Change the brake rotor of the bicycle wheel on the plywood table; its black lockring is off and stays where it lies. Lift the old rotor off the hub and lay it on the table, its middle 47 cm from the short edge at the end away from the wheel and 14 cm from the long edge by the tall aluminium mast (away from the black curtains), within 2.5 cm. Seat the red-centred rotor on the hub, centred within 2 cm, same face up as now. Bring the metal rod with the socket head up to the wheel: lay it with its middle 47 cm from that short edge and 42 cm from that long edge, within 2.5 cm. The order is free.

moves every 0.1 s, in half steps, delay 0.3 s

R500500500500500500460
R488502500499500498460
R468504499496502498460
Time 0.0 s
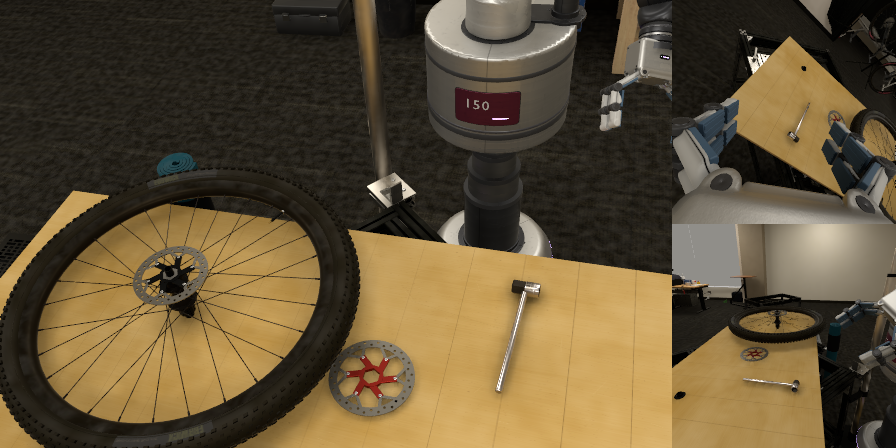C545 R606695476477563426405468503120e593585556

R439506496496506498460
R413510493498512497460
R394512493498516497460
R384514493498518497460
R381514492498518497460
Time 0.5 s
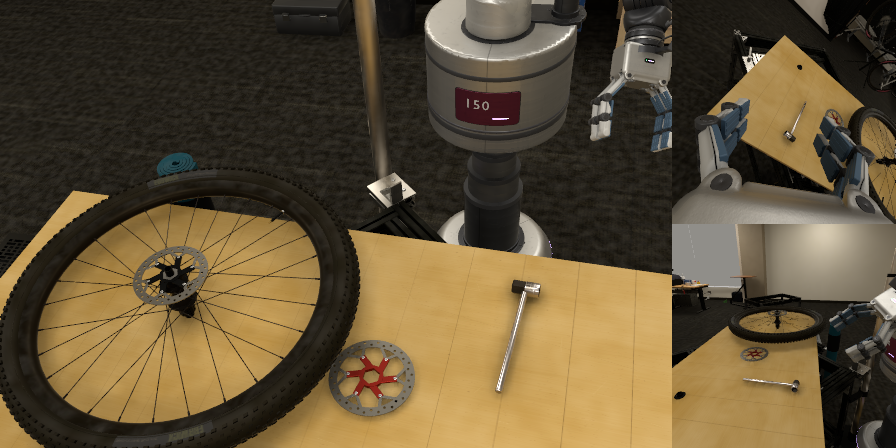C545 R595697475475562426405470507090e589584554

R380514493498518497460
R380514493499518498460
R380514493499520498500
R380514493500520496500
R380514493500520496500
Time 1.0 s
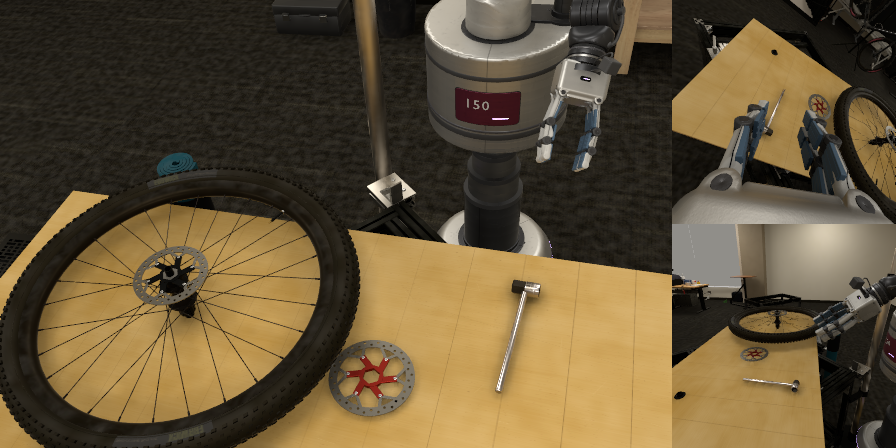C545 R566700473466562429406473522043e578585548

R380514493498518497500
R380514493498520497500
R381514492501520497500
R381514492501520497500
R380514493501520497500
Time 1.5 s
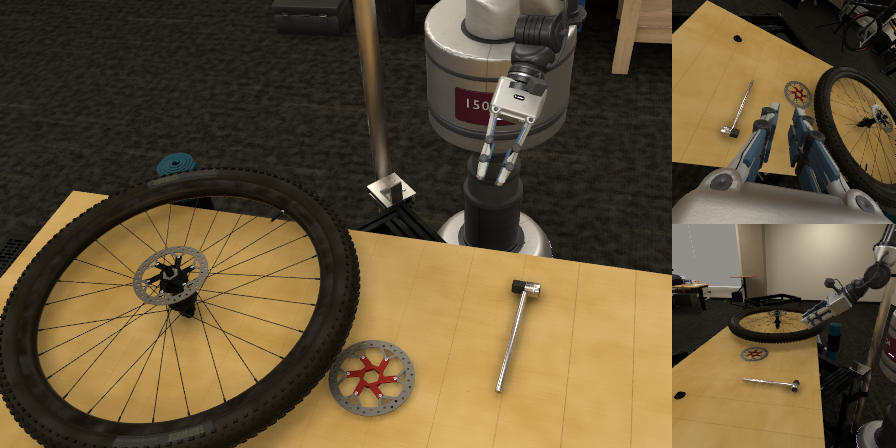C545 R535704471457563435410477537021e563587542

R380514493500520496500
R381514492502520496500
R381514492502520496500
R381512492502520496500
R380514493502520496500
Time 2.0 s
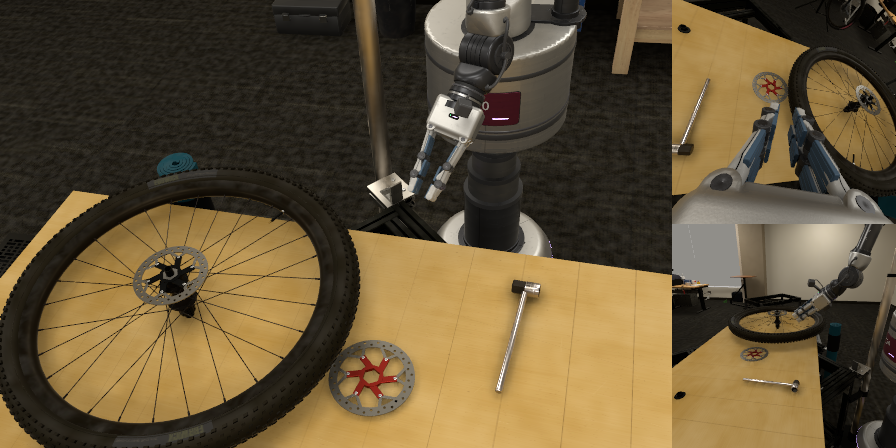C545 R505708470449565444417480552021e547591539

R380512493501520494500
R381514492503520493500
R383512491502518492500
R383514491500518493500
R380514490498516494500
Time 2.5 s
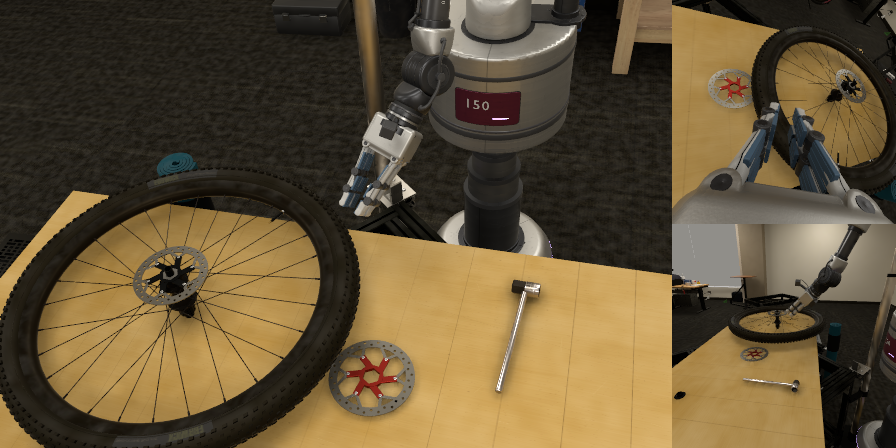C545 R475711468444569455426482565021e533598536

R380514490496514493500
R382512489494512494500
R383512491491512496500
R382512489489512497500
R381512488487512499500
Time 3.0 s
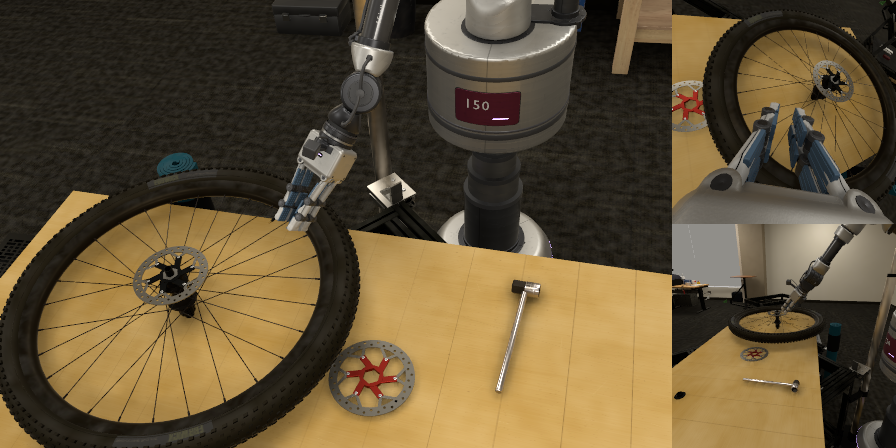C545 R445715466443572461434488575021e517609535

R381510488488512503500
R381510488487514506500
R383508486486514509500
R385510487486514509500
R404508487491512508500
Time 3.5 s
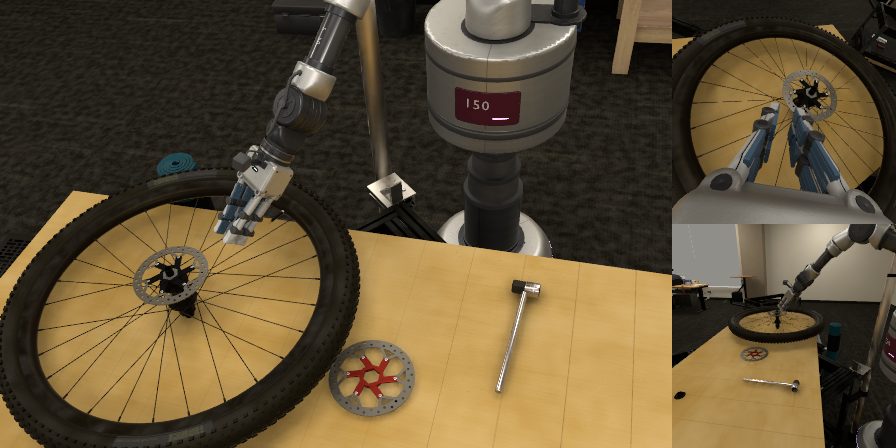C545 R415719465438568461443496582021e503626535

R430506490493508504500
R460500490
hold
hold
R502500496500500500500
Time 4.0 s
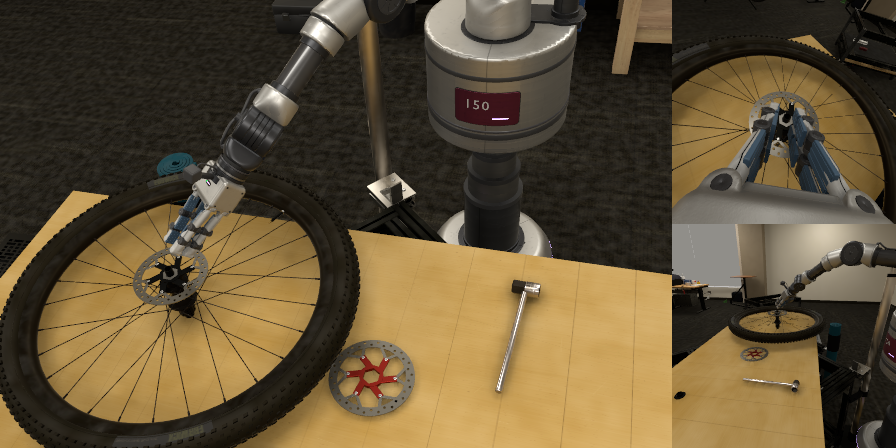C545 R394721464432563462451500587021e495646536

hold
R499500498
hold
hold
R494520499501498497500
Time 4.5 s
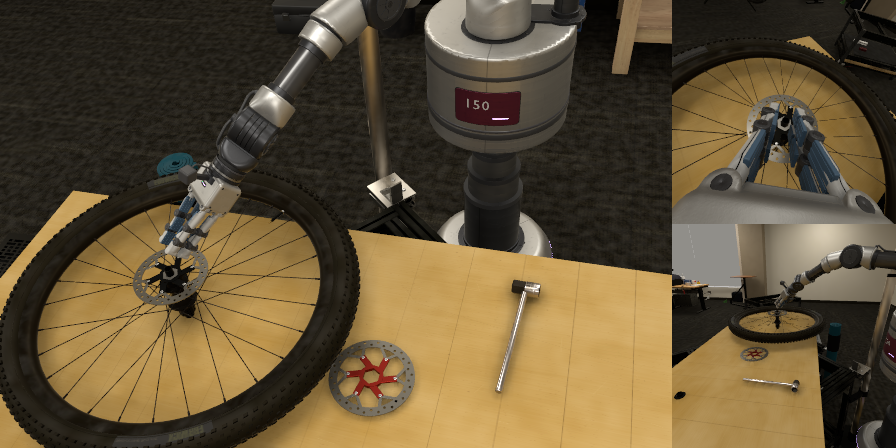C545 R394721463432563462451500587021e495647535

R492540495503496493500
R493550497
R498538497
R500534500
R500532500
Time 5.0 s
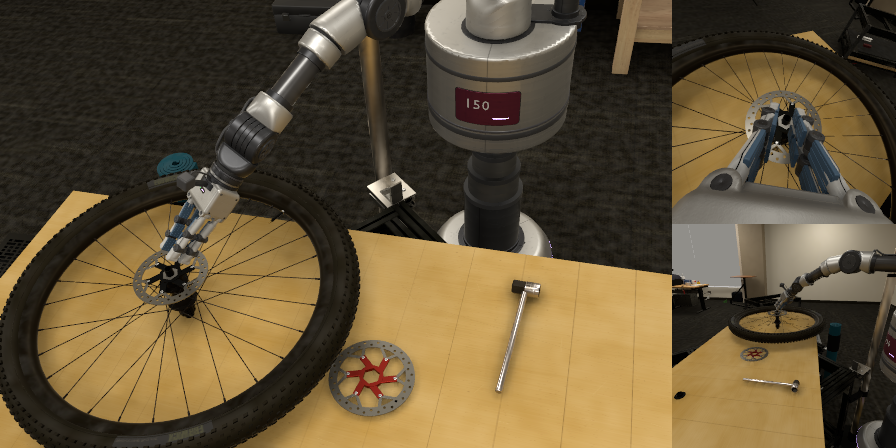C545 R393727462435566462449500586021e494656535

R500528500
R500516500
hold
hold
hold
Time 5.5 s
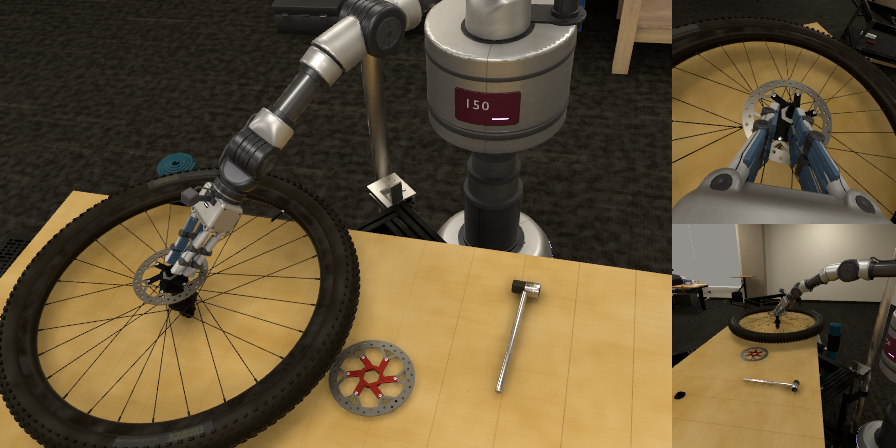C545 R393734462435565462449500586021e494662535

R500500500500500500478
R500500500
hold
hold
hold
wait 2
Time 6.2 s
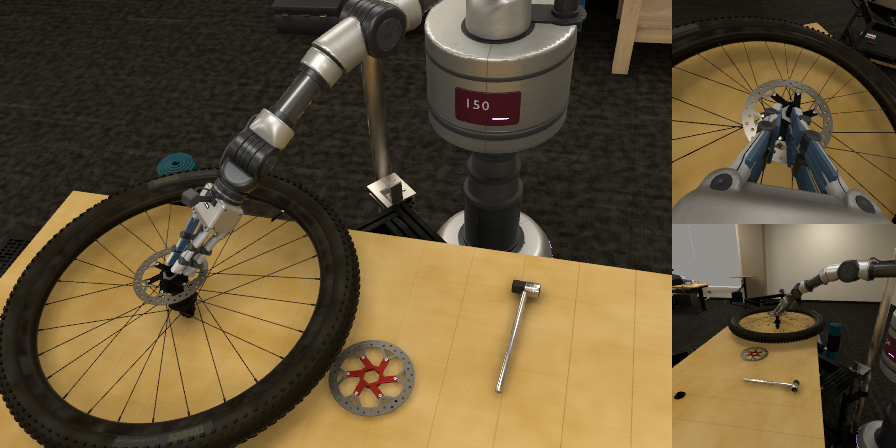C545 R393734462435565461449500586012e494662535

hold
R500498500
R500494500
R500486500
R500478500
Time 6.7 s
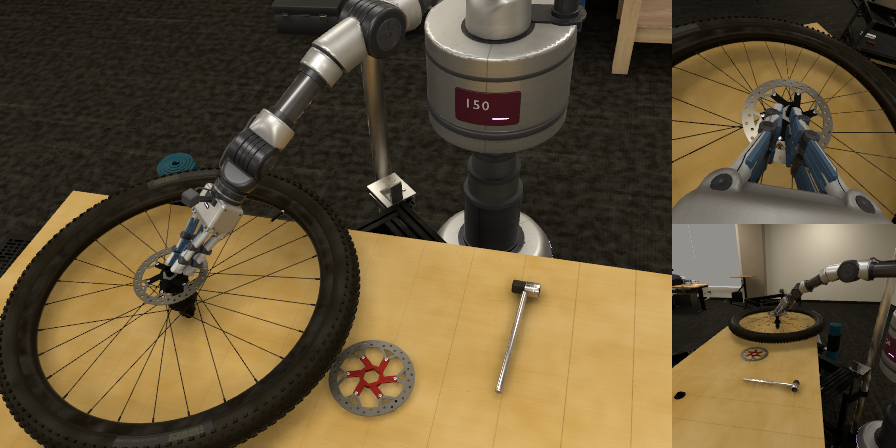C545 R393734462435565462449500586012e494662535

R500472500
R500470500
R499466498
R500464500
R500472500
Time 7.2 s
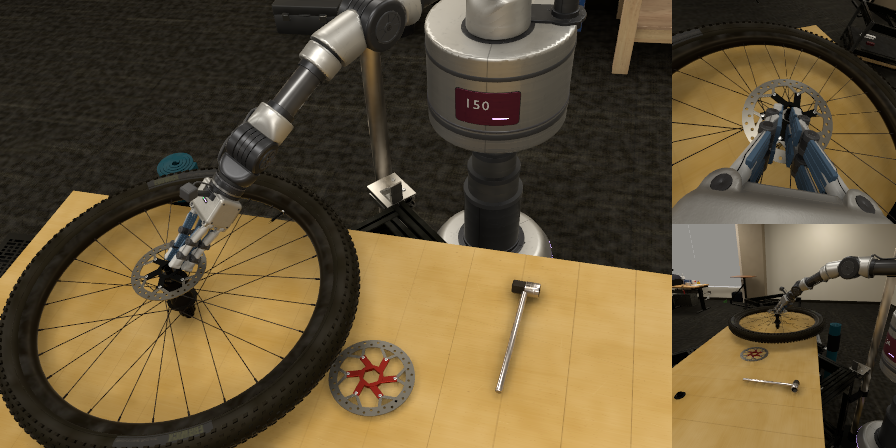C545 R393729462435565461449500586012e494657535

R500484500
hold
hold
R510486501500502504500
R524474501500502507500
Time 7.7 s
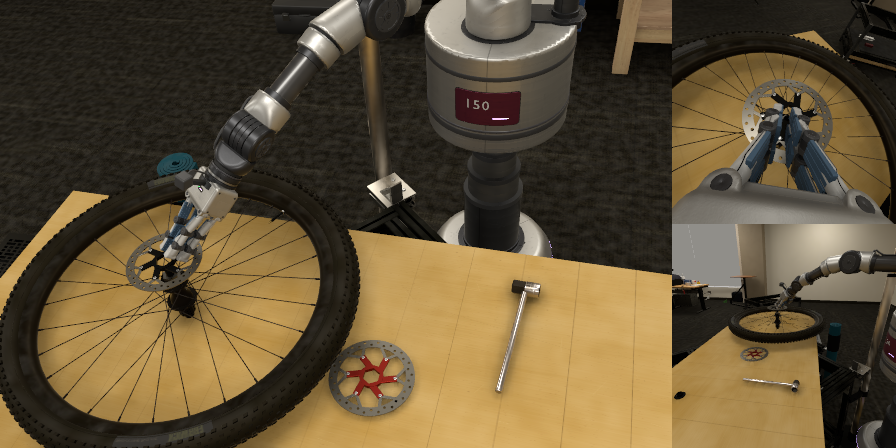C545 R393724462435565462449500586012e494653536

R557476500500498504500
R588492501502494496500
R607508501506492491500
R615514503508492490500
R617520506509494492500
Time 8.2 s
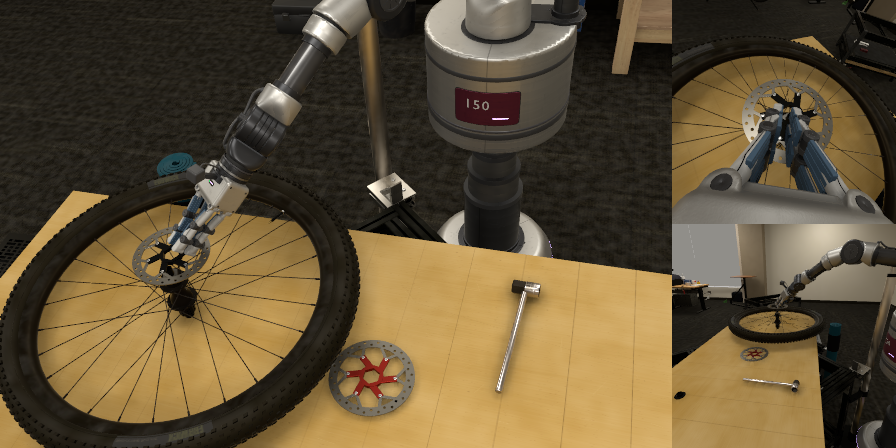C545 R402720462434564461448499586012e498638535

R617518506507494493500
R616518505505494497500
R615518506504494500500
R616520505502492503500
R615518503499490503500
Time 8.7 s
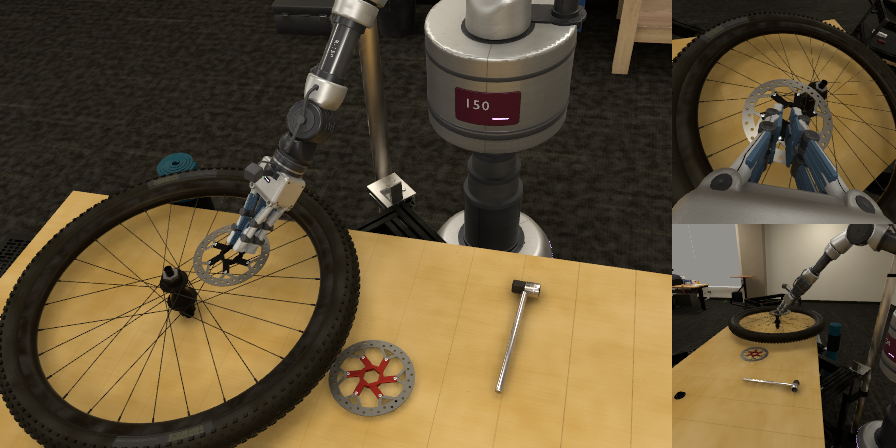C545 R431724463440570461443497582012e509622532

R614518501495490503500
R613516502495488503500
R613516502494488502500
R614516501493486500500
R612518501493486500500
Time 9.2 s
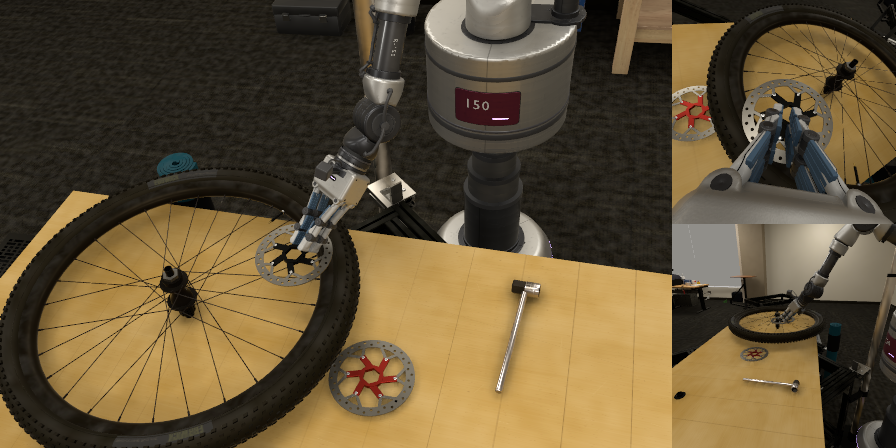C545 R460728464442568455436496577012e521614528

R614520501494486499500
R614524501497488499500
R612526501497488499500
R608534503499488498500
R603542502499490498500
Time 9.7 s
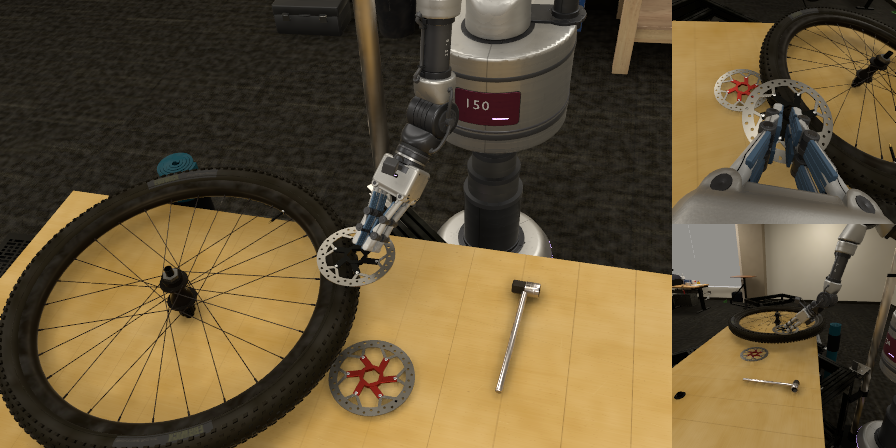C545 R489733464448565445428500569012e533613523

R598558502502492499500
R587572502
R565584502503498501500
R543588501
R527576502500500500500
